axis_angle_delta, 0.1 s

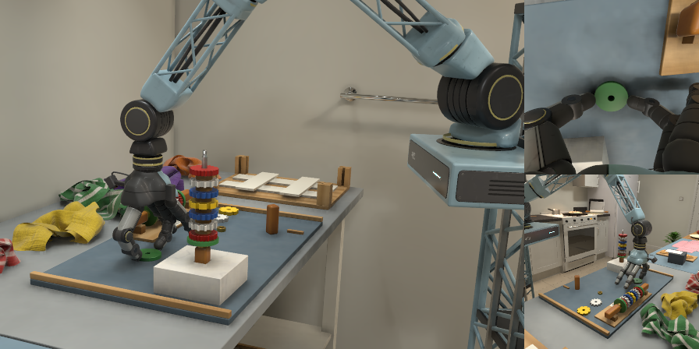R 739 94 803, 0 0 -100, -45 -89 1, 50, tips 0 -38 161, 30 125 157, 0 35 162, -30 125 157. Camera 495 1294 1243, 1 -98 -22, -100 -2 4

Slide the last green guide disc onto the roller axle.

position: 0.0 0.0 -0.3; rotation: 0.07 -0.96 -0.27 0.1; gripper: 4.7; thumb: 0.0 0.0 -0.1; index: 0.0 0.0 0.0; middle: 0.0 -0.4 -0.2; ring: 0.0 -0.1 0.1
